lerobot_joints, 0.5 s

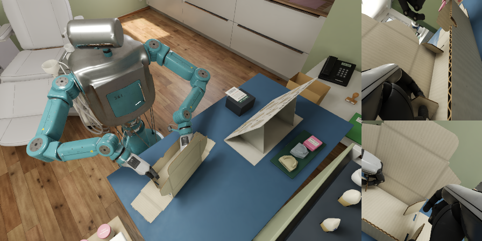R joints 84 42 -72 101 56 -58 52, 600 -116 89, 8 27 -96, 96 23 14, 39, tips 15 10 114, 15 84 115, 6 43 74. L joints 75 30 -76 94 26 -51 33, 640 69 24, 43 6 -90, -73 62 -31, 0, tips 13 -32 109, 20 -47 107, 7 -46 61. Torso joints 257. Base. Camera 1011 -197 898, -54 33 -77, 58 81 -6
{"right_j1.pos": 83.8, "right_j2.pos": 42.1, "right_j3.pos": -72.1, "right_j4.pos": 101.4, "right_j5.pos": 56.2, "right_j6.pos": -57.9, "right_j7.pos": 52.2, "right_grip.pos": 40, "right_thumb_x.pos": 15.1, "right_thumb_y.pos": 9.9, "right_thumb_z.pos": 114.4, "right_index_x.pos": 14.9, "right_index_y.pos": 83.6, "right_index_z.pos": 115.1, "right_middle_x.pos": 6.0, "right_middle_y.pos": 43.4, "right_middle_z.pos": 74.4, "left_j1.pos": 75.3, "left_j2.pos": 29.7, "left_j3.pos": -76.0, "left_j4.pos": 94.5, "left_j5.pos": 25.9, "left_j6.pos": -51.2, "left_j7.pos": 32.7, "left_grip.pos": 0, "left_thumb_x.pos": 13.0, "left_thumb_y.pos": -32.2, "left_thumb_z.pos": 108.5, "left_index_x.pos": 19.8, "left_index_y.pos": -47.1, "left_index_z.pos": 106.7, "left_middle_x.pos": 6.7, "left_middle_y.pos": -46.4, "left_middle_z.pos": 61.2, "t1.pos": 257.4, "forward.pos": 0.0, "left.pos": 0.0, "turn_left.pos": 0.0}

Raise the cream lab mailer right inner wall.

{"right_j1.pos": 87.7, "right_j2.pos": 39.5, "right_j3.pos": -72.6, "right_j4.pos": 99.5, "right_j5.pos": 47.2, "right_j6.pos": -76.3, "right_j7.pos": 76.9, "right_grip.pos": 40, "right_thumb_x.pos": 15.0, "right_thumb_y.pos": 9.8, "right_thumb_z.pos": 114.4, "right_index_x.pos": 14.8, "right_index_y.pos": 83.7, "right_index_z.pos": 115.1, "right_middle_x.pos": 6.1, "right_middle_y.pos": 43.2, "right_middle_z.pos": 74.6, "left_j1.pos": 74.1, "left_j2.pos": 29.4, "left_j3.pos": -76.5, "left_j4.pos": 93.1, "left_j5.pos": 25.5, "left_j6.pos": -49.3, "left_j7.pos": 32.8, "left_grip.pos": 0, "left_thumb_x.pos": 18.2, "left_thumb_y.pos": -43.7, "left_thumb_z.pos": 99.0, "left_index_x.pos": 23.3, "left_index_y.pos": -33.3, "left_index_z.pos": 96.0, "left_middle_x.pos": 6.6, "left_middle_y.pos": -45.0, "left_middle_z.pos": 63.0, "t1.pos": 257.2, "forward.pos": 0.0, "left.pos": 0.1, "turn_left.pos": 0.0}
